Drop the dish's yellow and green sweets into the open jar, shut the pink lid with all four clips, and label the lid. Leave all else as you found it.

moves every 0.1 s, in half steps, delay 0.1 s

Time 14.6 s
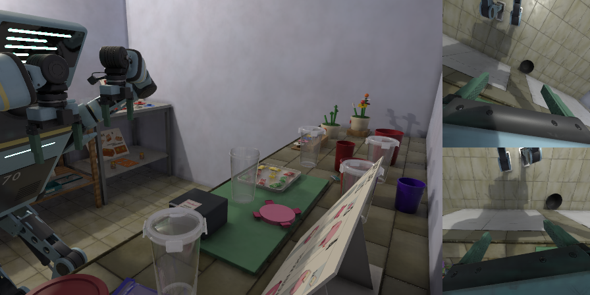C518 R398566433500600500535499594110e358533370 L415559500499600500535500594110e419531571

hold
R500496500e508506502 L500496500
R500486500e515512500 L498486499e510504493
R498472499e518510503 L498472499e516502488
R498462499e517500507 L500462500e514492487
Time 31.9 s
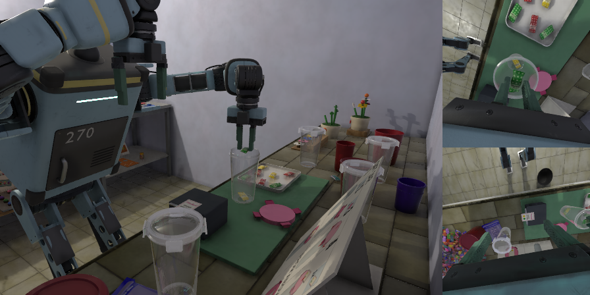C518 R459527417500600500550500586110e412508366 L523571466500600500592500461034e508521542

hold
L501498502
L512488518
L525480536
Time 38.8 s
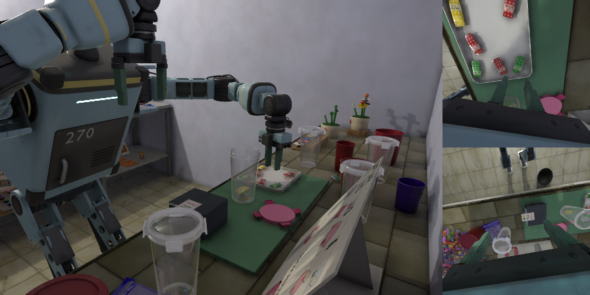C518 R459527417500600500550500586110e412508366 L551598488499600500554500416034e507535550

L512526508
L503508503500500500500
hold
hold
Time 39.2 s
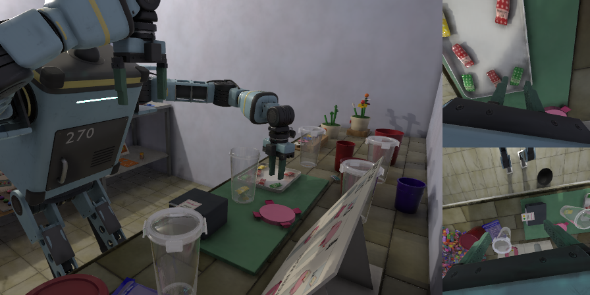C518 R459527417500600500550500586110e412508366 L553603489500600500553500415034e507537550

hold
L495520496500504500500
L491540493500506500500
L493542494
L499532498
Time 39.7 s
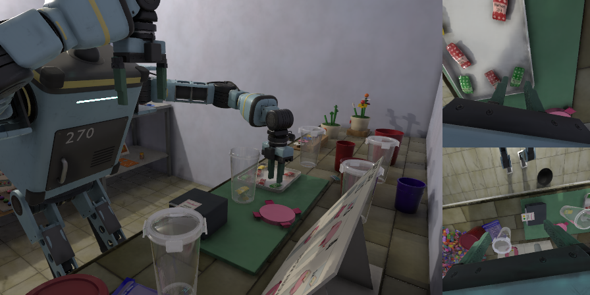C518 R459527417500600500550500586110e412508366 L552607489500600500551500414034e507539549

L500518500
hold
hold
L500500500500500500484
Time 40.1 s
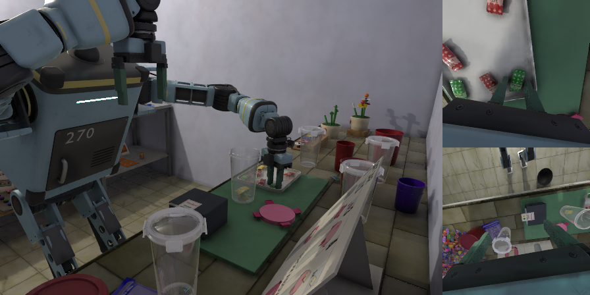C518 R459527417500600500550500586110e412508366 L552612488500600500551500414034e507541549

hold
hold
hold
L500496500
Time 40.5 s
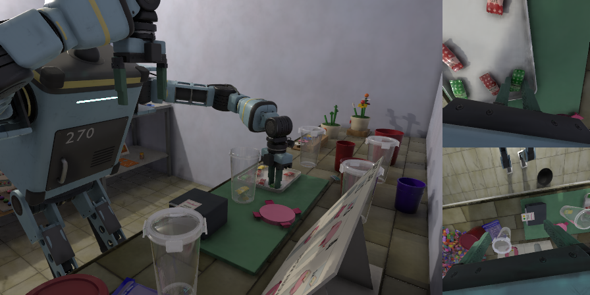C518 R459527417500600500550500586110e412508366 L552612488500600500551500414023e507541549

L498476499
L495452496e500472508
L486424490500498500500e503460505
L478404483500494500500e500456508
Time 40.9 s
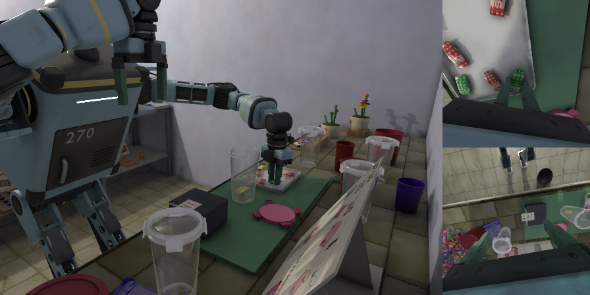C518 R459527417500600500550500586110e412508366 L551605488500600500551500414023e507536550

L476396483502492501500e499456504
L478394483502492501500e498456499
L476398483499492502500e500456494
L471400477499494502500
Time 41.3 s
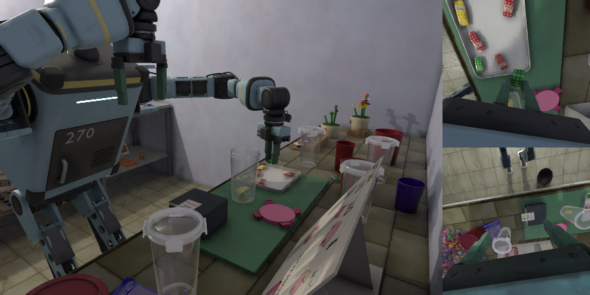C518 R459527417500600500550500586110e412508366 L546582484501600500556500417023e507526550

L452420466500494500500
L433444452500492500500
L423478443502492501500
L423504443501494502500e502492469
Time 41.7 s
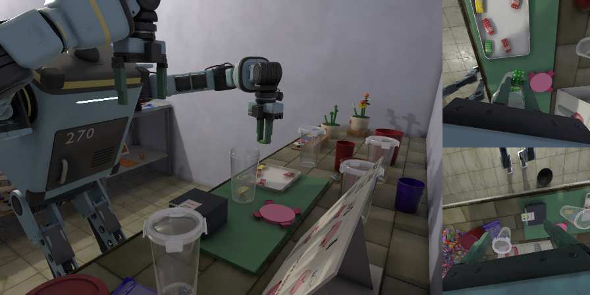C518 R459527417500600500550500586110e412508366 L536567477501600500560499420023e507521548

L436520455499496502500
L457522469
L479518486
hold
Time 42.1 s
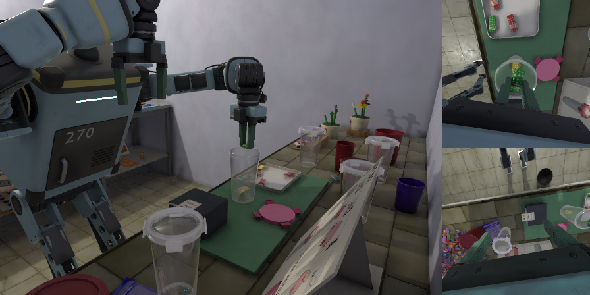C518 R459527417500600500550500586110e412508366 L523570467500600500562500422023e507521542

hold
L500500500
L500500500500500500514
hold
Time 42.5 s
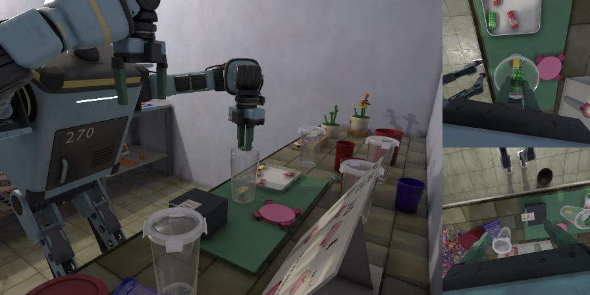C518 R459527417500600500550500586110e412508366 L522571467500600500562500422032e508521542

hold
hold
L501498502
L509490519
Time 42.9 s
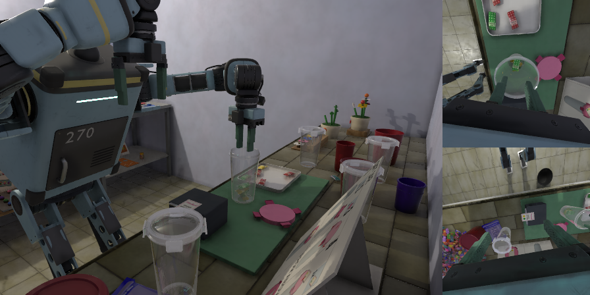C518 R459527417500600500550500586110e412508366 L522571467500600500562500422037e508521542

L517482542500498500500
L528486570500496500500
L537496591500494500497e487504575
L539514598500494500500e481506582
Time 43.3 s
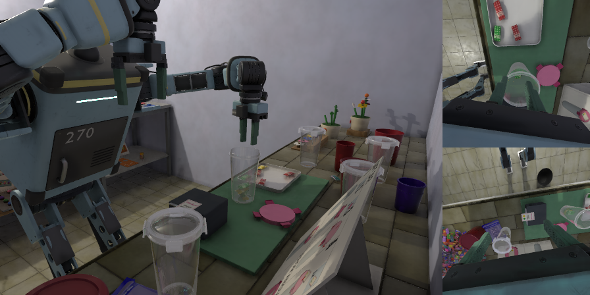C518 R459527417500600500550500586110e412508366 L527568478500600500564500423035e507521550

L537528598500494500500
L536544593500494500500
L533560588502494501500
L530564583500494500500
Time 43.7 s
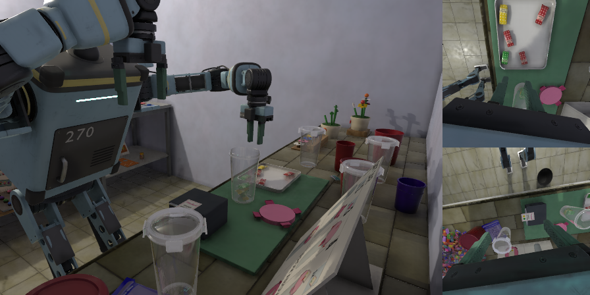C518 R459527417500600500550500586110e412507366 L535576499500600500568500426034e502524567

L529566581500494500497
L529566581501494498500
L529566581501494498500
L530564583500494500500
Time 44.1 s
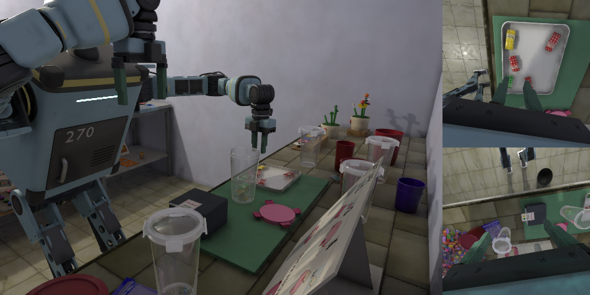C518 R459527417500600500550500586110e412507366 L542592519500600500571500430031e496532580

L529560581500494500500e478510533
L523548565
L517532544
L508516523
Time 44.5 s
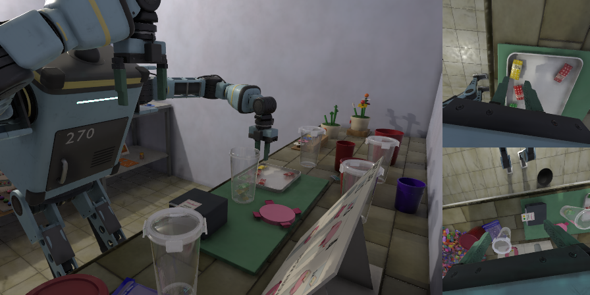C518 R459527417500600500550500586110e412508366 L547602533500600499573500432031e492534586

hold
hold
L501500498
L502502499
L511506491495498495500
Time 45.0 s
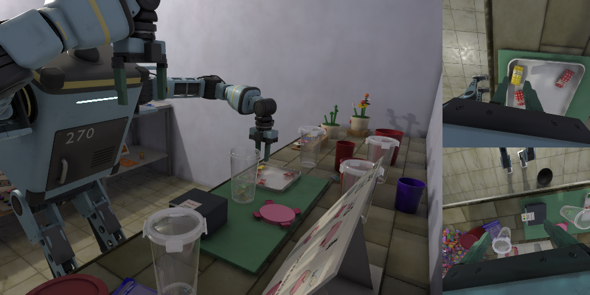C518 R459527417500600500550500586110e412508366 L547603534500600500573500432031e492534586

L519512483489498487500
L519518485489500487500
L512522489490500491500
L506520493
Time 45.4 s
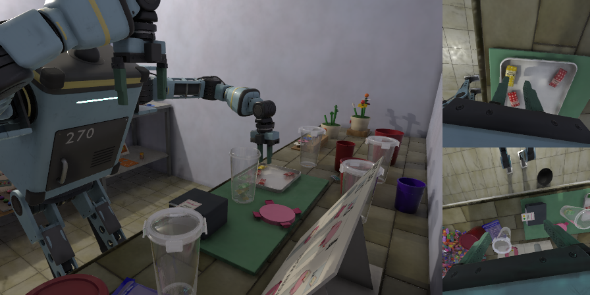C518 R459527417500600500550500586110e412508366 L551606531508599493573490432031e492536586

L502516499
hold
hold
hold
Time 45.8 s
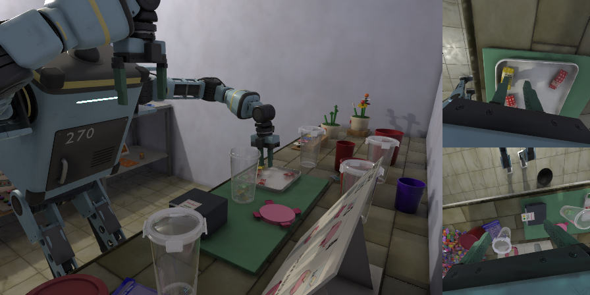C518 R459527417500600500550500586110e412508366 L551609531509599492573488433031e492536586

L500504500
L500508500
hold
hold
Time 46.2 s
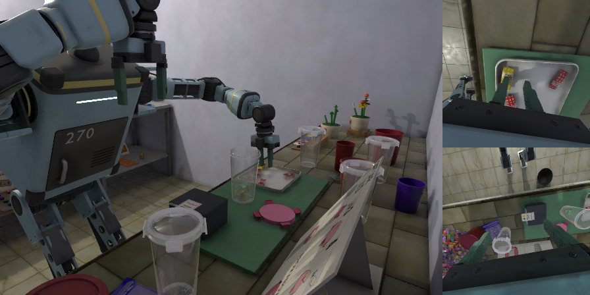C518 R459527417500600500550500586110e412508366 L551609531509599492573488433031e492536586

L509508496
L519508493
L523508492
L523508492
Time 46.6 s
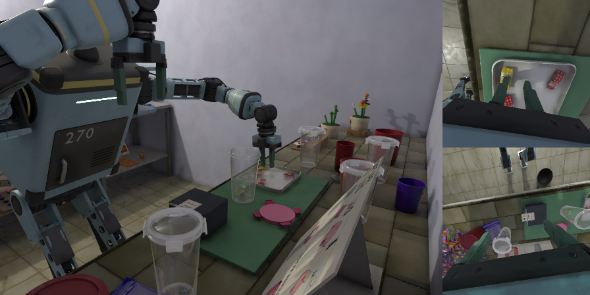C518 R459527417500600500550500586110e412508366 L554609530508599492573489433031e494537583

L516506494
L507502498501500498506
L496490505505500504500
L488478511509500511509
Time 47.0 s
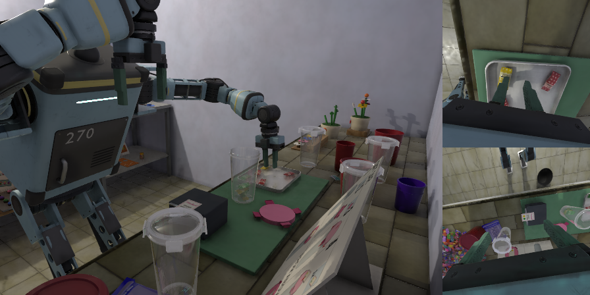C518 R459527417500600500550500586110e412508366 L555609529508599493573490433031e495537582

L479478515509500511500
L474490518508500508500
L484496514505500505500
hold
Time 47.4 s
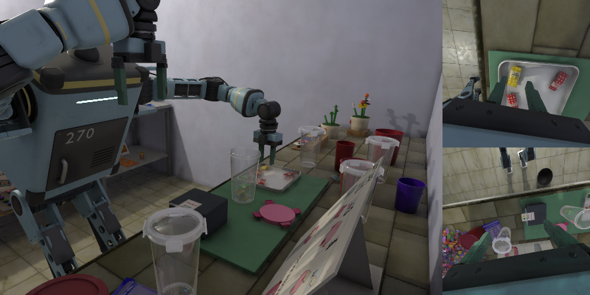C518 R459527417500600500550500586110e412508366 L551605533500600500574500432040e494536582

hold
L500500500
hold
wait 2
L503516505500506500494
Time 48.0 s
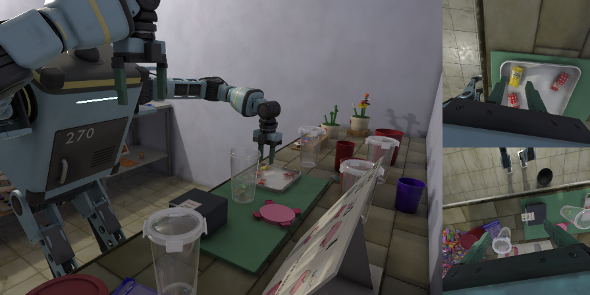C518 R459527417500600500550500586110e412508366 L551605533500600500574500432040e494536583

L504532509500510500500e501502498
L502536507
L499526502
L498516499
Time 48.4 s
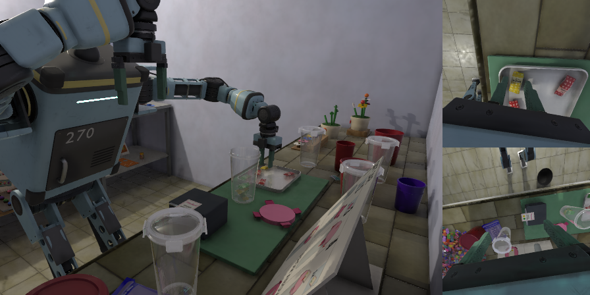C518 R459527417500600500550500586110e412508366 L552611534500600500571500429034e495537582

hold
hold
L500500500500500500484
hold
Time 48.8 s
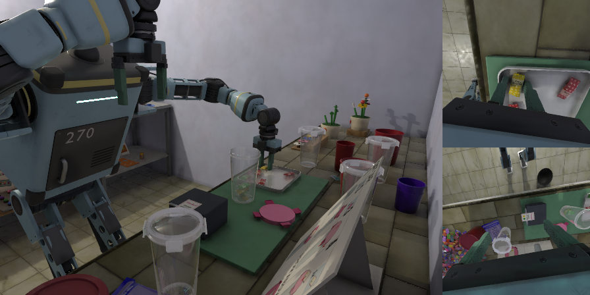C518 R459527417500600500550500586110e412508366 L551612534500600500571500429033e495537582

hold
hold
L500496500
L497478495
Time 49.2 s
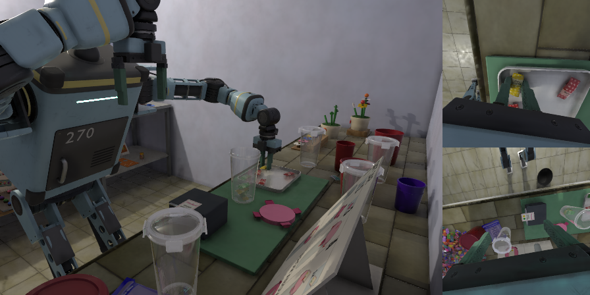C518 R459527417500600500550500586110e412508366 L551612534500600500571500429023e495537582

L494458484
L484442460
L474434439
L469430427
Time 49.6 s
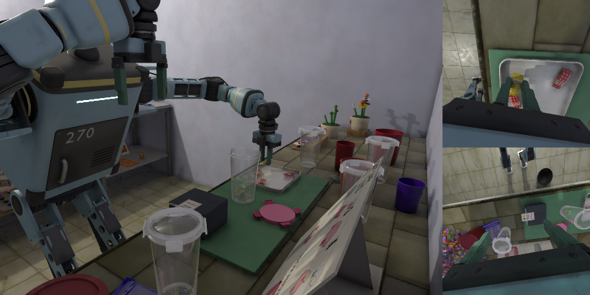C518 R459527417500600500550500586110e412508366 L550604530500600500571500429023e495535582

L467430426e515474475
L466430428500498500500
L467428426
L469428427
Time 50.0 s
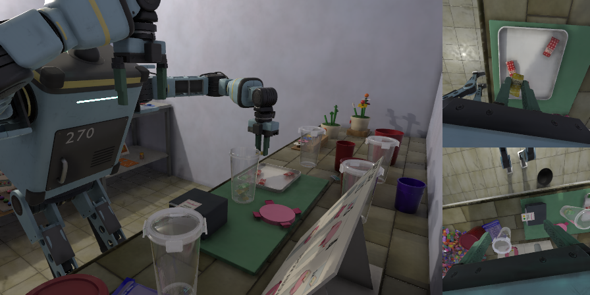C518 R459527417500600500550500586110e412508366 L543589514501600500571500430023e498530577

L469430427
L465434424499498502500e522468446
L465442419e521470441
L462456412e520472435
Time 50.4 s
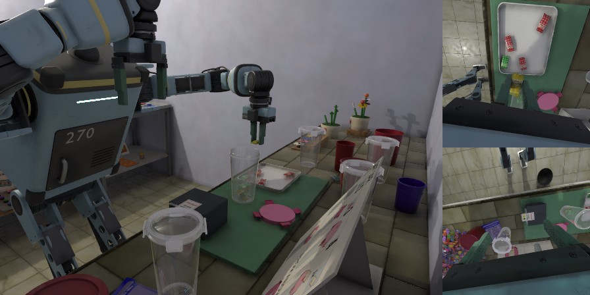C518 R459527417500600500550500586110e412508366 L534572495500600500572500431023e503523563

L462472408
L460488406
L459508409
L468518429
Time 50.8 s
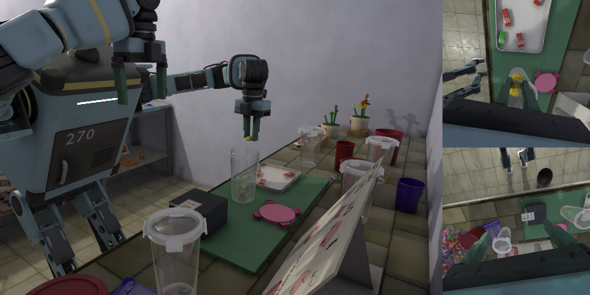C518 R459527417500600500550500586110e412508366 L526567475500600500572500431023e507520547

L480522453
L490516476
hold
hold
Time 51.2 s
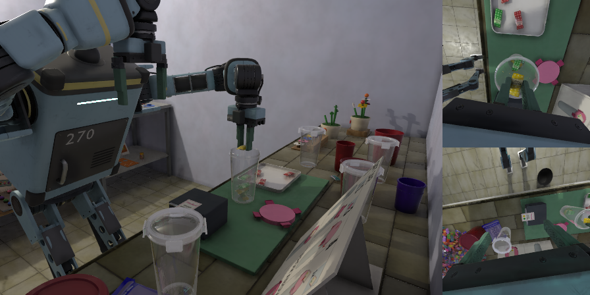C518 R459527417500600500550500586110e412508366 L522571466500600500572500431023e508521542

hold
L500500500500498500514
hold
L500500500500500500500
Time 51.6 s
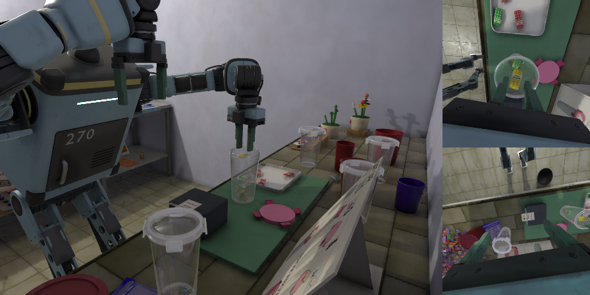C518 R459527417500600500550500586110e412508366 L522571466500600500573500431037e508521542

hold
L504494509
L507484525
L514480547e493486540
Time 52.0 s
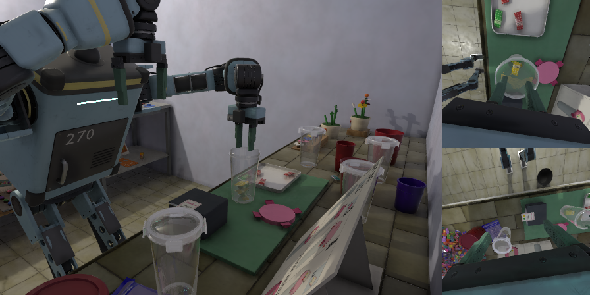C518 R459527417500600500550500586110e412508366 L522570468500600500572500431037e508521542

L521486572
L524502586500498500497
L521528589
L516546577
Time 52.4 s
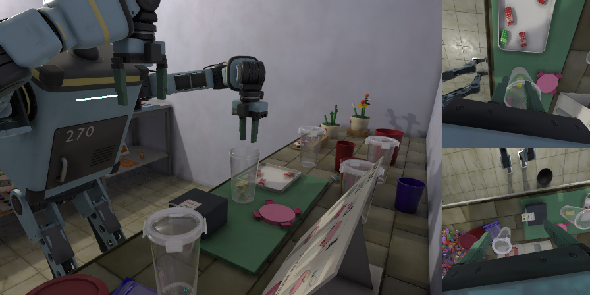C518 R459527417500600500550500586110e412507366 L527570486500600500573500432034e505522559

L507568562500498500500
L502580552500498500497
L500586546e484526541
L499586541
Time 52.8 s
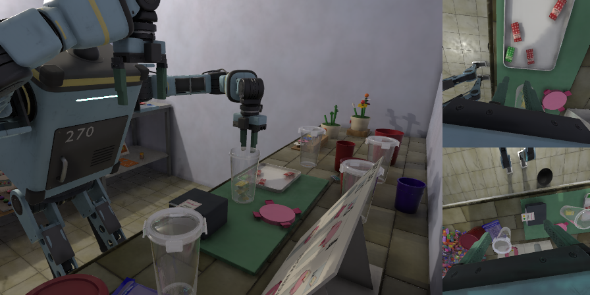C518 R459527417500600500550500586110e412507366 L528586498500600500574500432031e501529570

L498584543500498500500
L499572539
L500556529
L501534517
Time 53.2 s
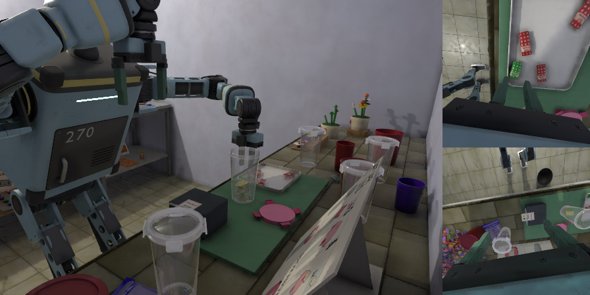C518 R459527417500600500550500586110e412507366 L528602506500600500574500433031e498534576

hold
hold
hold
hold
L509506490496504493500
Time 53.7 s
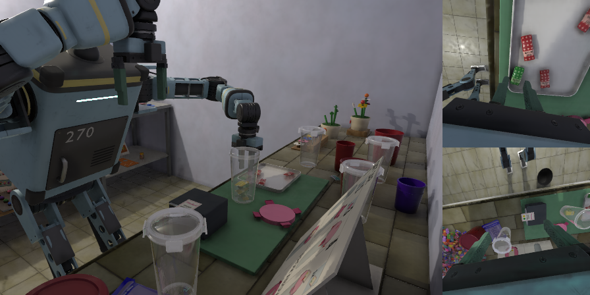C518 R459527417500600500550500586110e412507366 L528604507500600500574500433031e498535577

L518512480489508487500
L518520482489508488500
L514522487490506491500
L506522493
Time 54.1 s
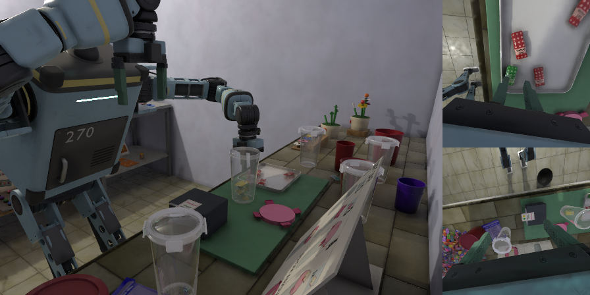C518 R459527417500600500550500586110e412507366 L531607504507599493570490430031e498537577

L501516498
L500508500
hold
hold
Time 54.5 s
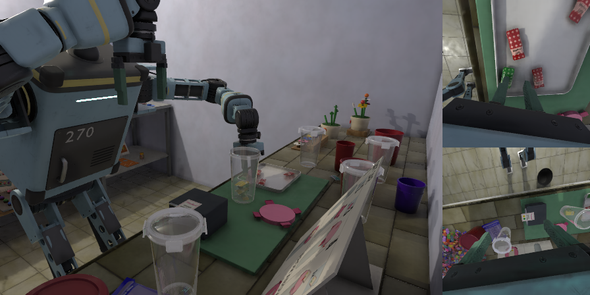C518 R459527417500600500550500586110e412507366 L532609503509599491570488429031e497537577

L505506495
L510508488
L513508485
L513508485
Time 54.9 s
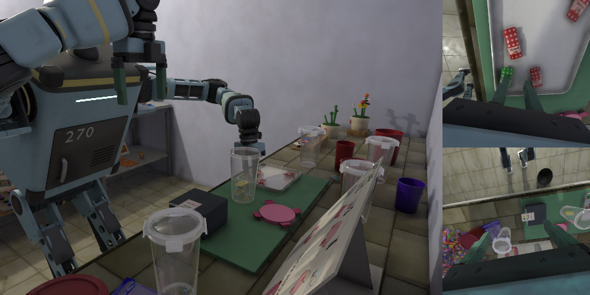C518 R459527417500600500550500586110e412507366 L533609502508599492570488429032e498537576

L513508485e508498486
L513508485e508496486
L509506490
L503502497500500500506
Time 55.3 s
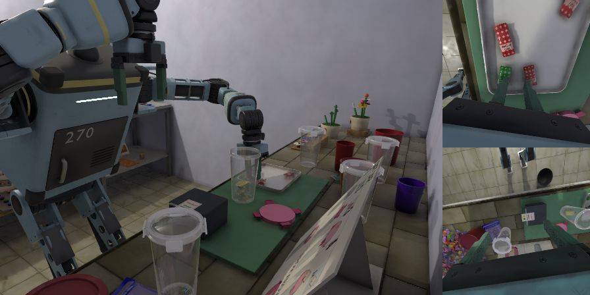C518 R459527417500600500550500586110e412508366 L535609499508599492570489429031e500537572

L496490505505500505500
L488478511510500509508
L482478518510500509500
L479490523508500508500
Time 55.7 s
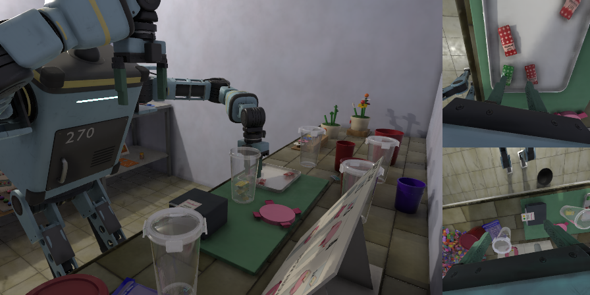C518 R459527417500600500550500586110e412508366 L534606500504600497570495429040e501536571

L485498517505500505500
hold
hold
L500500500
L501502502500500500494
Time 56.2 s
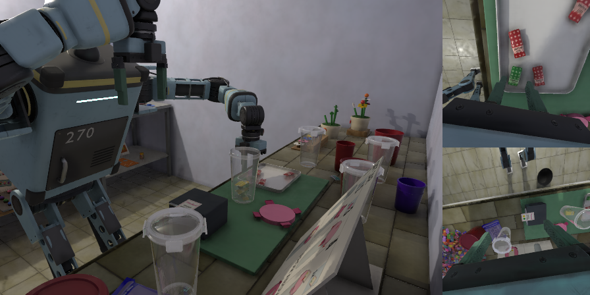C518 R459527417500600500550500586110e412508366 L531605503500600500570499429040e500535572

L505514512500502500500
L509528519
L506532514
L503528503
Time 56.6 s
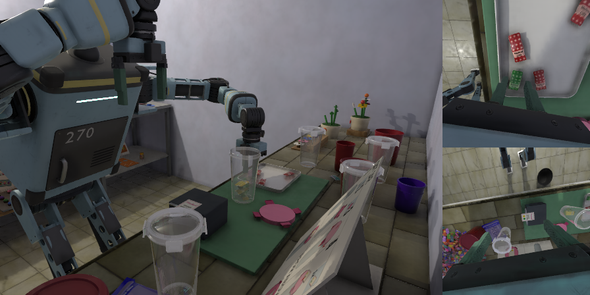C518 R459527417500600500550500586110e412508366 L532609506500600500570500428034e500537573

L500518500
hold
L500500500
L500500500500500500484
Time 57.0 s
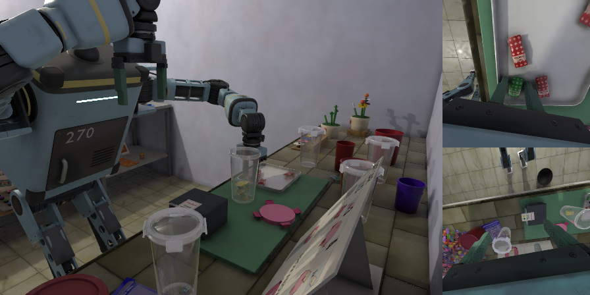C518 R459527417500600500550500586110e412508366 L532612506500600500569500428034e500538573

hold
hold
hold
L501496498
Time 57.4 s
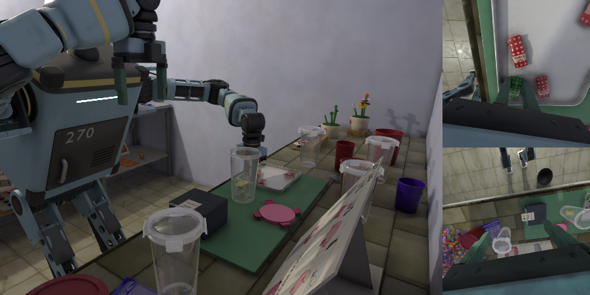C518 R459527417500600500550500586110e412508366 L532612506500600500569500428023e500538573

L499476496
L496450493500502500500
L491424481500504500500e503468497
L484404468502506501500
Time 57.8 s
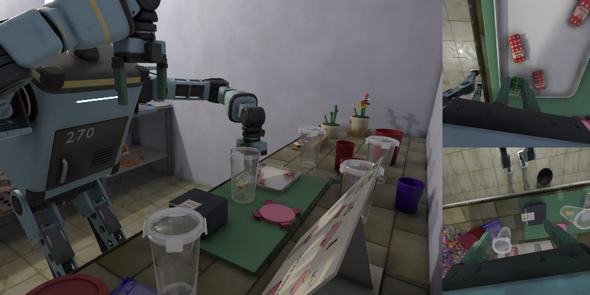C518 R459527417500600500550500586110e412508366 L531603504501600499568499427023e500534573

L481396465502508501500
L480396467500508500500
L483398466500508500500
L481402457501508502500e512456466
